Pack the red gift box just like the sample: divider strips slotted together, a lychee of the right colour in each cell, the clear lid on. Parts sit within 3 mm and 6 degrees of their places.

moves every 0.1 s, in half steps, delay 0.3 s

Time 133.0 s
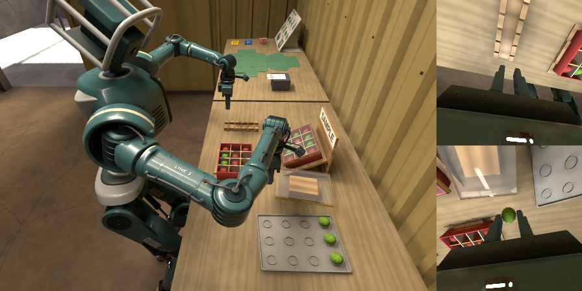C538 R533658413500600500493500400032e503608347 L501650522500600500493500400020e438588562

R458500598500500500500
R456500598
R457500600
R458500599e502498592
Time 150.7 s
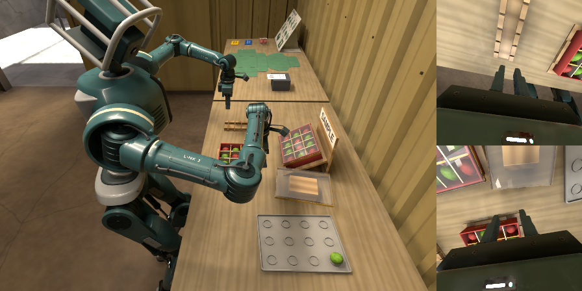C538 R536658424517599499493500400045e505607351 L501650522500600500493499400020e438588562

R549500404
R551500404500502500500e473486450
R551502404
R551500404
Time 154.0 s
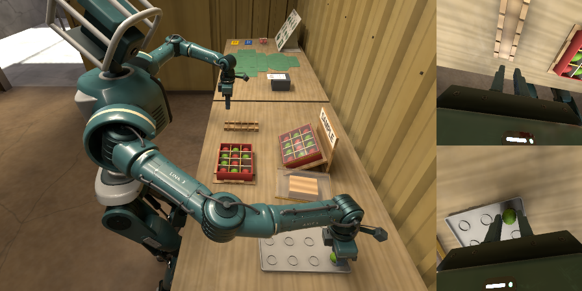C538 R578676346517598499492500400032e496610334 L501650522500600500493500400020e438588562

R494426513e496462480
R482416529e493462477
R465436555e489478478
R452464580e491490484
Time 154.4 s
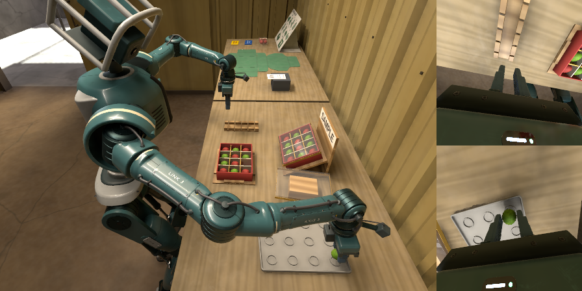C538 R577667347518598499492500400032e495605331 L501650522500600500493500400020e438588562

R446488593e493498490
R444498594e503502501
R443502598
R441500599
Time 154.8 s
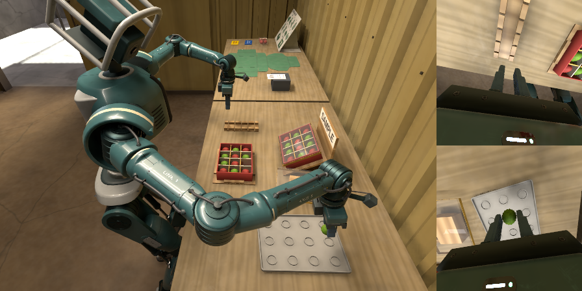C538 R568657362518598499492500400032e492602327 L501650522499600500493500400020e438588562

R441500599
R443500596498500501500
R443502596e524504534
R443502596
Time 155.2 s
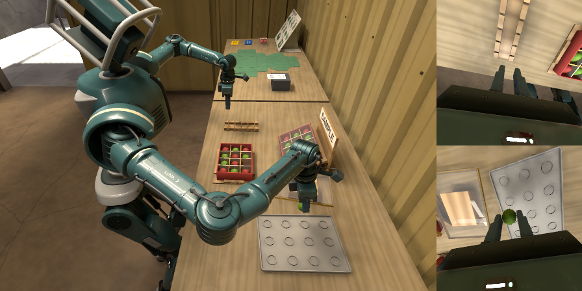C538 R556657383518598499492500400032e494604330 L501650522500600500493500400020e438588562

R445500596
R443500596
R443500596
R443500596e527506565
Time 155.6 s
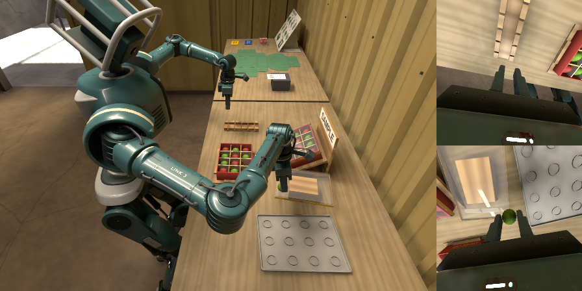C538 R544658404518598498492499400032e499605338 L501650522500600500493500400020e438588562

R445500596
R445500596
R443504596
R445512591
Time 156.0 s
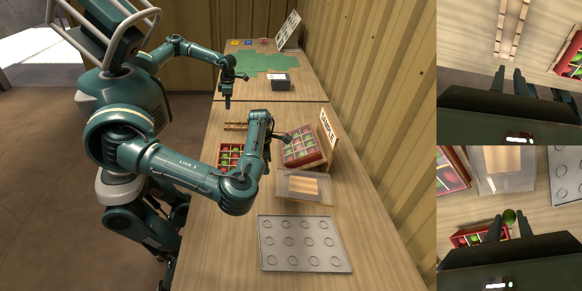C538 R531658424518598498492500400032e505607352 L501650522500600500493500400020e438588562

R461532567
R477550539e498522534
R488554516502498499500
R497542505
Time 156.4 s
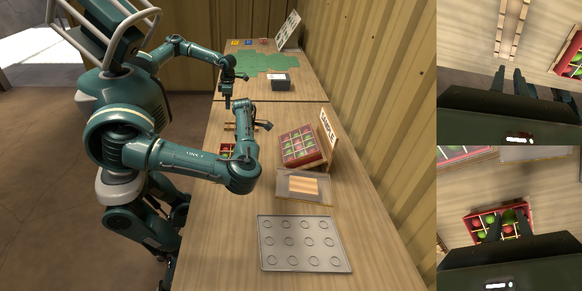C538 R520661443517599498492499400032e508611369 L501650522500600500493500400020e438588562

R500522500
R499508498
hold
hold
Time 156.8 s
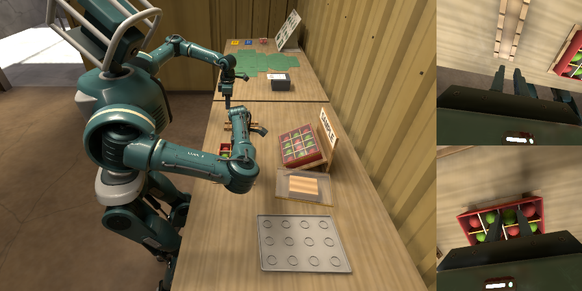C538 R519670445517598499493500400032e507615371 L501650522500600500493500400020e438588562

R500500500500500500510
hold
hold
hold
R500496500
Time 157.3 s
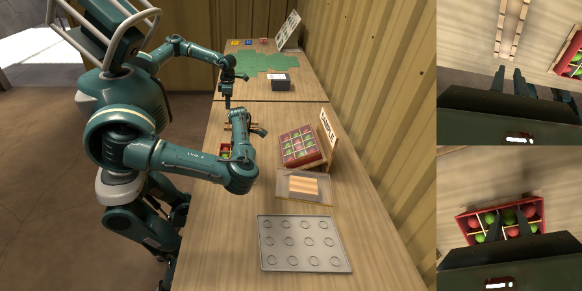C538 R519670445517598499493500400036e507615370 L501650522500600500493500400020e438588562

R501478502502500499500
R503458497506500500500
R512448479518500503500
R523450461530500503500
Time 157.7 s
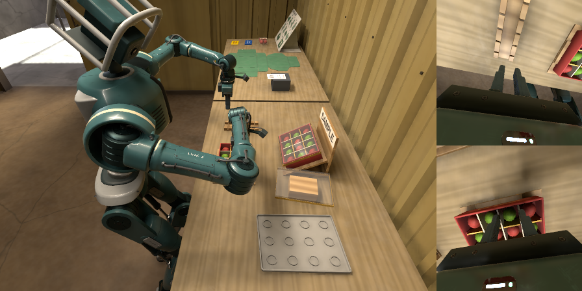C538 R519669445517598499493500400042e507614370 L501650522500600500493500400020e438588562

R534468436537500503500
R543490419537500503500e453502368
R547502411535500504500
R548504409534500502500
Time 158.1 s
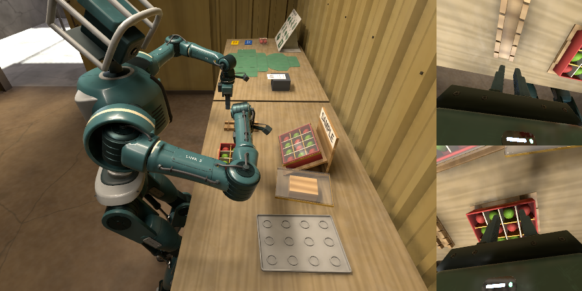C538 R523659439516597515493516402042e504613353 L501650522500600499493499400020e438588562

R548504409534500502500
R548504409534502502500
R550504408535502499500
R550502408535502499500
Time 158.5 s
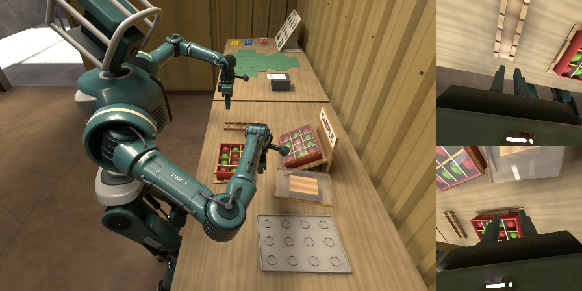C538 R533659420515591540493541409042e490613328 L501650522500600499493499400020e438588562

R550500408534502500500
R549500411534502500500
R550502413535502499500
R548506426537502499500
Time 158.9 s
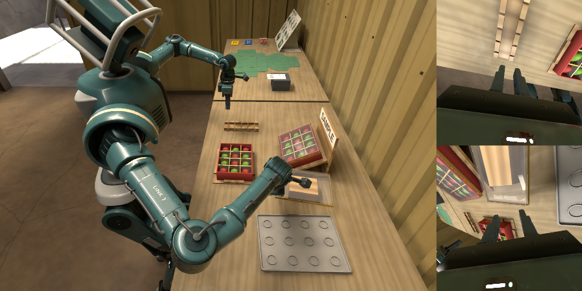C538 R543659400516577561492563423042e478613316 L501650522500600500493499400020e438588562

R543514469537504499500e505528515
R536522514535504497500e516540531
R526522540527504498500
R515520546518502498500
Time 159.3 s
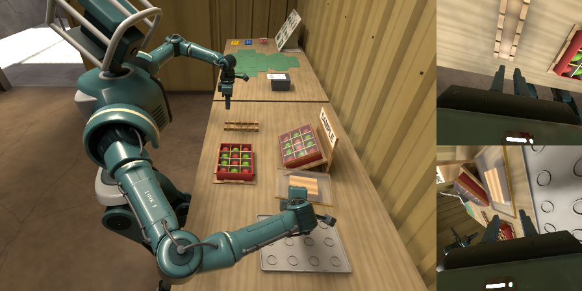C538 R554660382517558579491581442042e475617316 L501650522500600500493500400020e438588562

R506512532510502499500
R502504512
hold
hold
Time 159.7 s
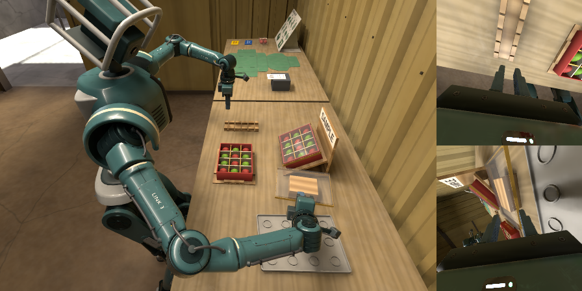C538 R559664390520543588491590458042e478625322 L501650522500600500493500400020e438588562

R501510508
R501522516
R501530523
R501530523500502500497
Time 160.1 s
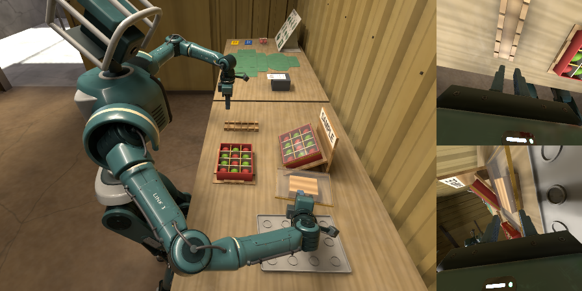C538 R559665391520542588491591459042e478625322 L501650522500600500493500400020e438588562

R502524525
R504516526
R506512525
R505510522
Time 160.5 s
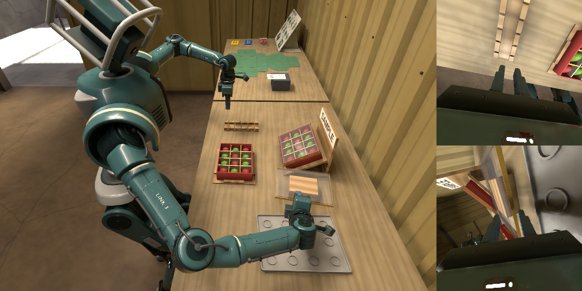C538 R559671396521542588490591459039e479629326 L501650522500600500493500400020e438588562

R504506511
hold
R500500500
R500500500500500500483
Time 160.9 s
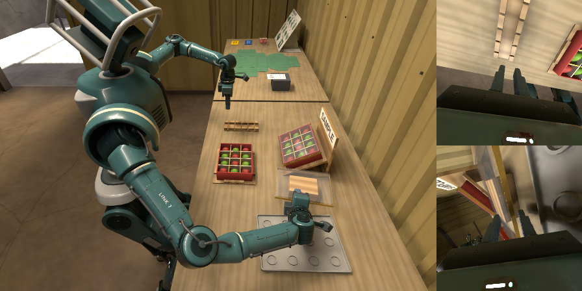C538 R560673400521542588490591459039e480631329 L501650522500600500493500400020e438588562

hold
hold
hold
hold
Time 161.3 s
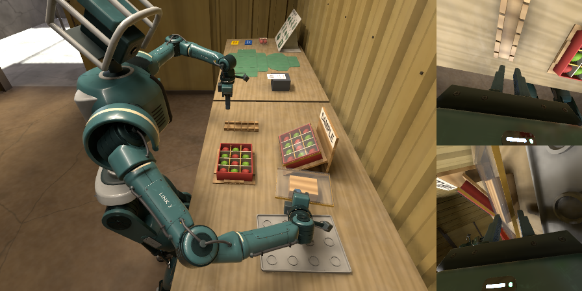C538 R560673400521542588490591459028e480631329 L501650522500600500493500400020e438588562

hold
hold
R500496500498500501490
R500488500
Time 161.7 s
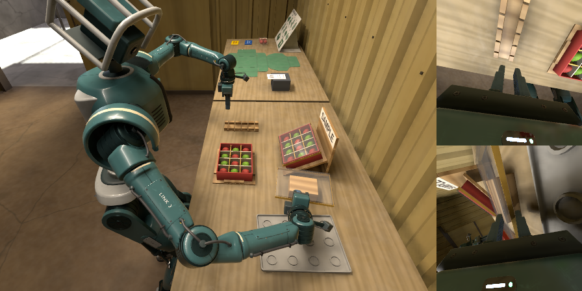C538 R561673400521542589491591460026e480631329 L501650522500600500493500400020e438588562

R500484500
R500484500499500503490
R500474500499500503490
R500464500496500501490
R501458497496500501490e505472482
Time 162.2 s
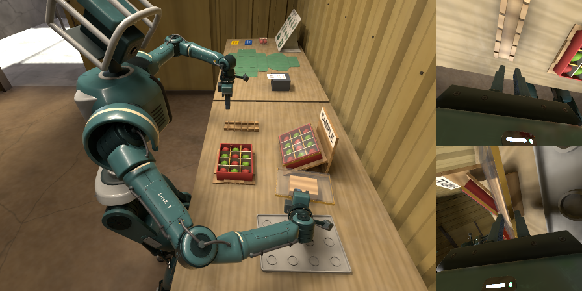C538 R560670400521541589491591460023e480630327 L501650522500600500493500400020e438588562

R501452496498500501490e502468480
R499438492
R499422492
R499428492
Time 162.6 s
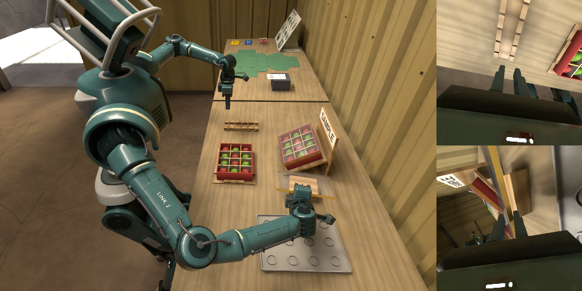C538 R560662400521542588491591459018e480625324 L501650522500600500493500400020e438588562

R500446494
R501470497
hold
hold
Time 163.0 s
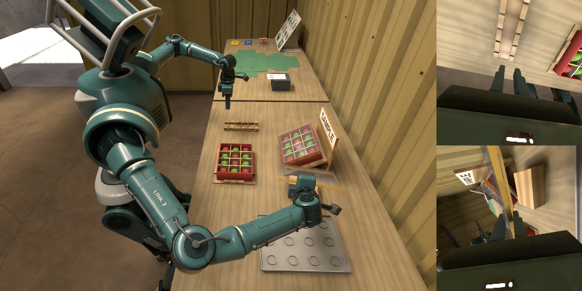C538 R560647399521542588491591459017e480619320 L501650522500600500493500400020e438588562

hold
B498501499
B492506497
B482512494
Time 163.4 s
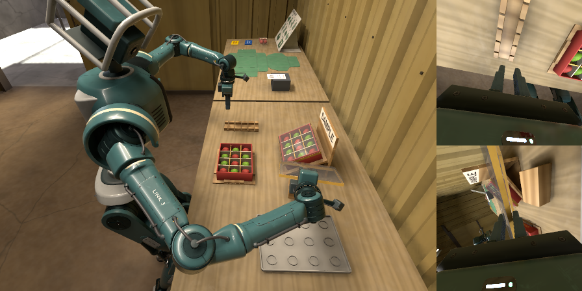C538 R560645398521542588491591459017e480618320 L501650522500600500493500400020e438588562

R496496501500502500500 B473518490
B465524487
B458529484
B452532483
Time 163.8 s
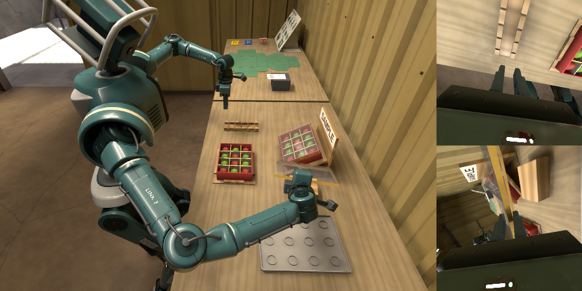C538 R552645399522542588490591459017e471618322 L495650524499600500491500400020e433588565

B449535481
B447536480
B446537480
B448536481
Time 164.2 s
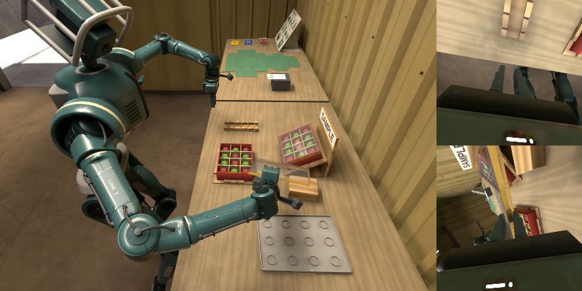C538 R529645402527542586487591460017e443618329 L478650529500600500487500401020e418588573

B451534482
B456530483
B462526486
B469521488
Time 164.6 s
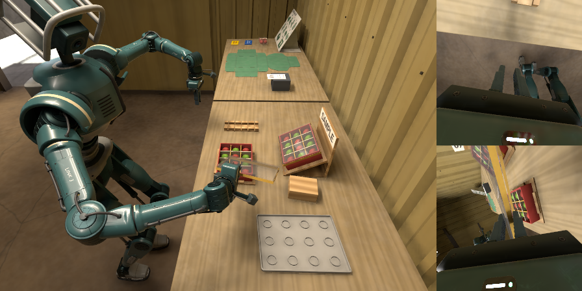C538 R502645407532542585485591460017e413618339 L459650537500600500481500402020e402588584

B478515492
B487509495
hold
hold
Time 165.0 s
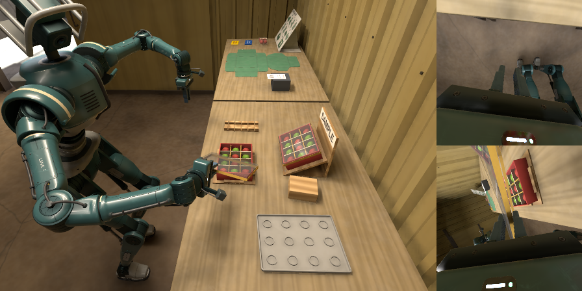C538 R486645411535542583484591461017e394618346 L447650542500600500477499403020e392588592

hold
hold
hold
R502500512502508499500
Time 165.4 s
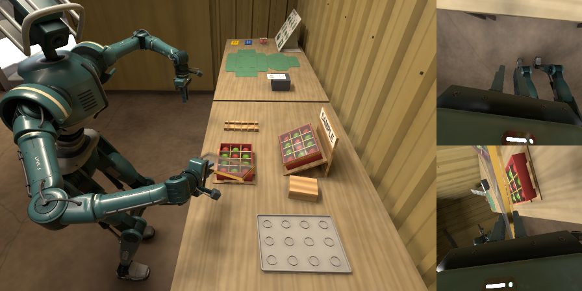C538 R485645411535542583483591461017e393618347 L447650542499600500477500403020e392588592

R507502527502516499500
R512506543501526497500
R515506552501532497500
R515504552503534497500
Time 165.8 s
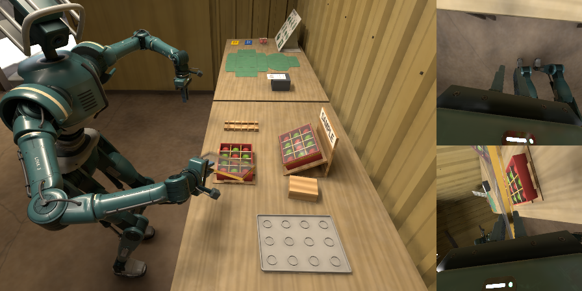C538 R486645413540542582482591463017e392618346 L447650542499600500477500403020e392588592

R514502550503532495500
R511502541501528496500
R509500533503522497500
R505500530504516499500
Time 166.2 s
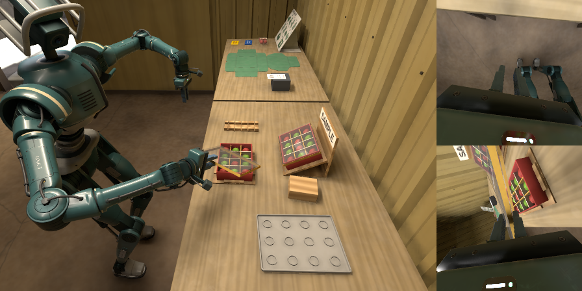C538 R489646424559539570476592469017e393616346 L447650542499600500477500403020e392588592

R503502530502514499500
R505500530501518497500
R510502539501526496500e493602551
R514502550503534495500e494622580
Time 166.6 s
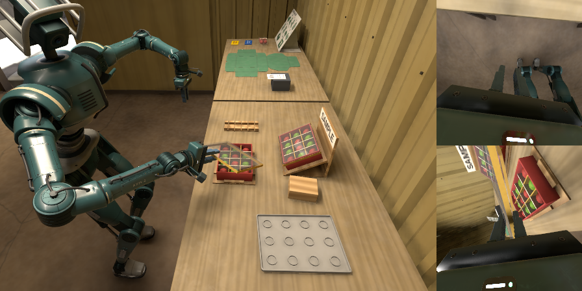C538 R490646432569537563474593474017e396617348 L447650542499600500477500403020e392588592

R517504553502538493500e498616597
R516502556502540493500e501600609
R515502558502540493500
R512502557500538494500
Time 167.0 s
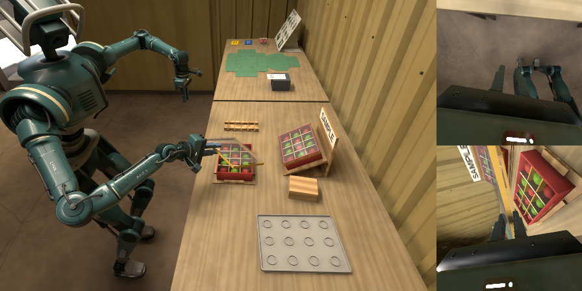C538 R492647441582534547472594482017e395639363 L447650542500600500477500403020e392588592

R509506554498538494500
R510510549498538494500
R509518541498538494500e496524606
R503526530498536494500e493516590
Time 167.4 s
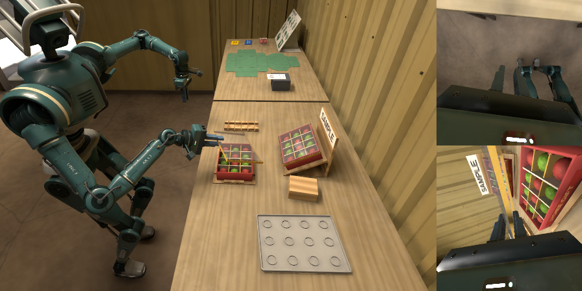C538 R495648453593530521471595491017e396654389 L447650542499600500477500403020e392588592

R501528516498530494500e492510566
R500526506499520496500
R501516502499510496500
R500506500499504498500
